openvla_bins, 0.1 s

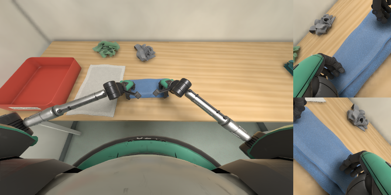R 103 -35 620, 0 46 89, -26 -86 45, 56, tips 15 11 125, 21 82 125, 4 83 125, -13 83 122, -28 86 109. L -98 -27 614, 0 45 89, -26 86 -44, 57, tips 15 -11 124, 21 -83 125, 4 -83 125, -13 -83 122, -27 -86 109. Base. Head 0 57. Camera 1356, 0 -49 -87

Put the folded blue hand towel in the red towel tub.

128 130 131 128 128 128 150 128 128 128 128 128 128 128 128 128 128 128 128 128 128 128 128 130 131 128 128 128 151 128 128 128 128 128 128 128 128 128 128 128 128 128 128 128 128 128 128 128 128
